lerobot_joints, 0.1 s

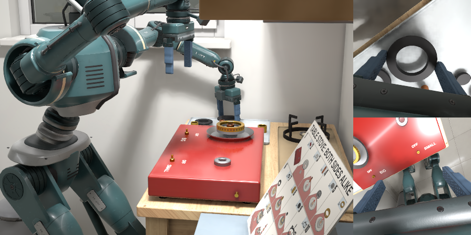R joints 122 11 -87 94 -58 96 -94, 352 27 350, 0 0 -100, 0 -100 0, 110. L joints 60 102 -88 83 -84 60 -140, 271 669 39, 5 8 -100, 86 -51 0, 92. Torso joints 326. Base. Camera 986 -1323 602, -42 87 -26, 90 43 -1
{"right_j1.pos": 121.7, "right_j2.pos": 11.0, "right_j3.pos": -86.9, "right_j4.pos": 93.9, "right_j5.pos": -58.1, "right_j6.pos": 96.3, "right_j7.pos": -94.4, "right_grip.pos": 100, "left_j1.pos": 60.3, "left_j2.pos": 101.6, "left_j3.pos": -87.5, "left_j4.pos": 82.8, "left_j5.pos": -84.0, "left_j6.pos": 60.2, "left_j7.pos": -139.9, "left_grip.pos": 84, "t1.pos": 326.3, "forward.pos": 0.0, "left.pos": 0.0, "turn_left.pos": 0.0}

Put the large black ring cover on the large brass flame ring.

{"right_j1.pos": 121.7, "right_j2.pos": 11.0, "right_j3.pos": -86.9, "right_j4.pos": 93.8, "right_j5.pos": -58.1, "right_j6.pos": 96.3, "right_j7.pos": -94.5, "right_grip.pos": 100, "left_j1.pos": 62.2, "left_j2.pos": 104.3, "left_j3.pos": -81.5, "left_j4.pos": 90.8, "left_j5.pos": -87.4, "left_j6.pos": 67.7, "left_j7.pos": -133.5, "left_grip.pos": 80, "t1.pos": 325.8, "forward.pos": -0.2, "left.pos": 0.0, "turn_left.pos": 0.0}
